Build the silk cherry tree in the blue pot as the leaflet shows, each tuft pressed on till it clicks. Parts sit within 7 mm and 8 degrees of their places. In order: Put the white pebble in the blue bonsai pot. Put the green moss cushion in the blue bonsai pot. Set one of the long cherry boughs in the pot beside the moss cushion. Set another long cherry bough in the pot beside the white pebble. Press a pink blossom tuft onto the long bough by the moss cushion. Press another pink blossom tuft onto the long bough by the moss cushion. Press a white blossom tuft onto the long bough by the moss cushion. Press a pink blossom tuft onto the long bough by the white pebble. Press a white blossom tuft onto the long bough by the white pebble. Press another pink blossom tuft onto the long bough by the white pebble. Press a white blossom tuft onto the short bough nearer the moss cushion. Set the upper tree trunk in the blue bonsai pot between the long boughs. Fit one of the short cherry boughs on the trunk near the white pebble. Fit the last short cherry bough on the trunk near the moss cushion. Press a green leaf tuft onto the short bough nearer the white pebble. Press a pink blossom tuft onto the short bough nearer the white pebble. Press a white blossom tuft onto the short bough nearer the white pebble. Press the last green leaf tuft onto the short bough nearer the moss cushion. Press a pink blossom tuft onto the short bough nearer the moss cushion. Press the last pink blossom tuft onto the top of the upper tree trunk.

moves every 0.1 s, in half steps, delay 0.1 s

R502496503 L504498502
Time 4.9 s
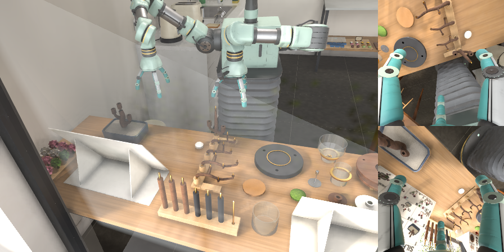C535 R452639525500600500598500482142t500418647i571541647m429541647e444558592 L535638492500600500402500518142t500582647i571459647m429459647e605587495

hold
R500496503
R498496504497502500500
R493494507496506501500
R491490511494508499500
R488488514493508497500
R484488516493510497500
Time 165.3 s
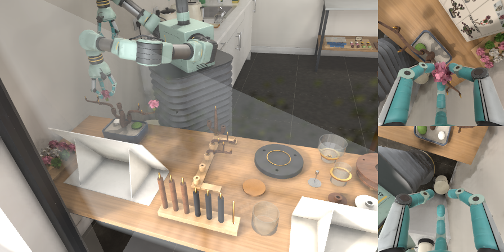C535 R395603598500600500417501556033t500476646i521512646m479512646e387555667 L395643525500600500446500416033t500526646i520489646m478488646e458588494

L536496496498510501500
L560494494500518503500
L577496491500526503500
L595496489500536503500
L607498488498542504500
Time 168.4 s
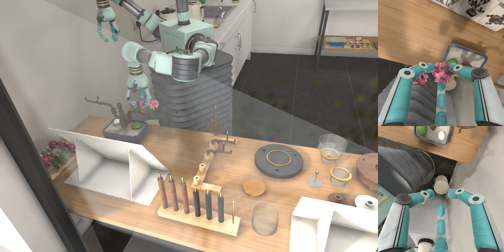C535 R395603597500600500417500556033t500476646i521512646m479512646e387555667 L434656521495600501413496452033t500526646i520489646m478488646e491597475

hold
hold
L501498502
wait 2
L501504502
L501510502
L501516502
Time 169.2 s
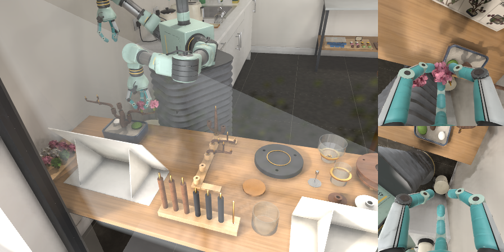C535 R395603597500600500417500556033t500476646i521512646m479512646e387555667 L434658521495600501413495452033t500526646i520489646m478488646e491598475

L501514502
L501510502
hold
hold
hold
Lt500490496i492506496m510508495
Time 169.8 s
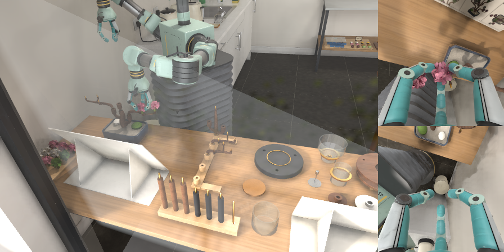C535 R395603597500600500417500556033t500476646i521512646m479512646e387555667 L434660520495600501413496451033t500526646i521489646m479488646e491600475

L498500504t500501500i499500500m500501500
L500498503t500502500i501499500m499500500
Lt500502500i502499500m497499500
L500496503t500503500i502498500m497499500
L501492502t500506500i507496500m494497500
L502478503t500506500i506496500
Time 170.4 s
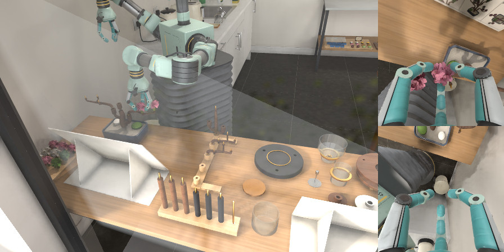C535 R395603597500600500417500556033t500476646i521512646m479512646e387555667 L434660521495600501413496452041t500530646i524487647m476486646e490599475

L504464502t500502500
L504454499
L507450495500496500500
L515456480502490499500
L525462460502484499500
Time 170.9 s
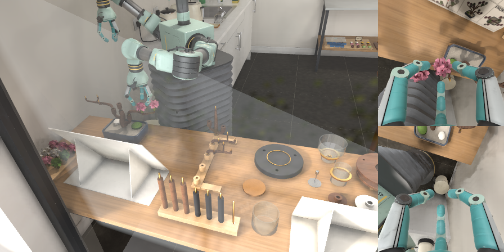C535 R395603598500600500417500556033t500476646i521512646m479512646e387555667 L434652520495600501413495451051t500534646i529484647m471484646e492595476

L537476434500474497500
L547484417499466498500
L555496404499460496500
L557502398500456497500
L557508398499454496500
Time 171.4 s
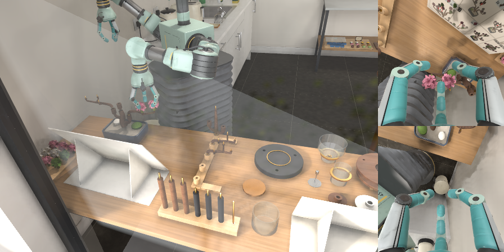C535 R395603597500600500417500556033t500476646i521512646m479512646e387555667 L444648503496600500427497431051t500534646i529484647m471484646e507595473

L557512398499452496500
L555518402499454496500
L555524404500458497500
L548526416499464498500
L540528429499470498500
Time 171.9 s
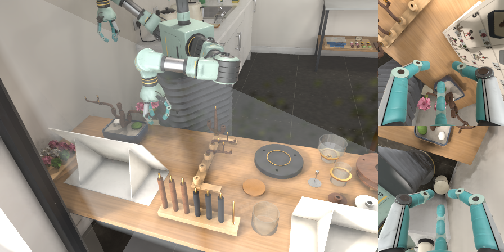C535 R395603597500600500417500556033t500476646i521512646m479512646e387555667 L458653478499600501458500409051t500534646i529484647m471484646e528603473

L528526453499480498500
L516524471499486498500
L509516489
L503506498
hold
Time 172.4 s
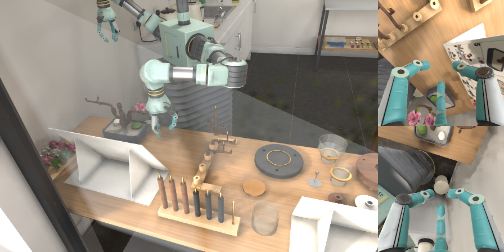C535 R395603597500600500417500556033t500476646i521512646m479512646e387555667 L462658471500600500468500405051t500534646i529484647m471484646e532605473

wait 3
L500496503
L498496504
hold
L500496503
hold
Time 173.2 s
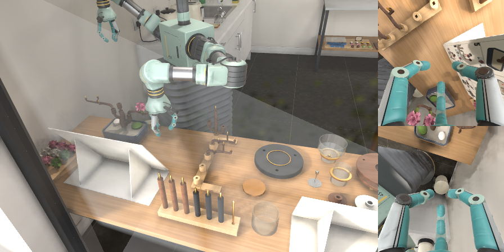C535 R395603597500600500417500556033t500476646i521512646m479512646e387555667 L461658471500600500468500405051t500534646i529484647m471484646e532605473

hold
B500500497
B502501489
B504502479
B506503468
B507503457
B509504447
